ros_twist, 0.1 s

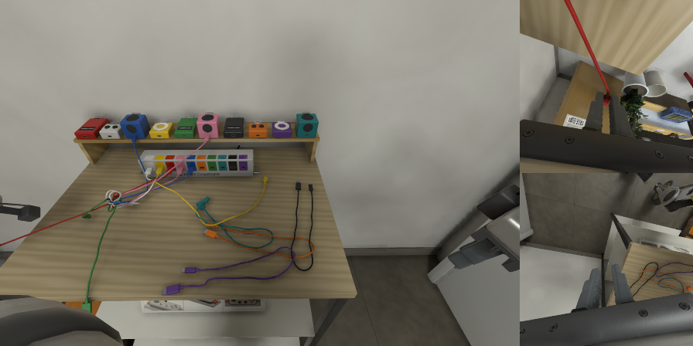R 392 -167 194, 11 14 -98, -78 63 0, 19. L 86 662 81, -29 45 -84, -83 -55 -1, 11. Base. Head 25 42. Camera 116 35 504, 67 31 -67, 42 -91 0

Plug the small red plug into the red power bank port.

right_twist: {linear: {x: 0.000, y: 0.000, z: 0.000}, angular: {x: 0.00, y: 0.00, z: 0.00}}
right_gripper: {position: 0.019}
left_twist: {linear: {x: -0.010, y: -0.018, z: 0.013}, angular: {x: 0.04, y: 0.04, z: -0.01}}
left_gripper: {position: 0.000}
cmd_vel: {linear: {x: 0.000, y: 0.000}, angular: {z: 0.00}}
head: {pan: 0.00, tilt: 0.00}
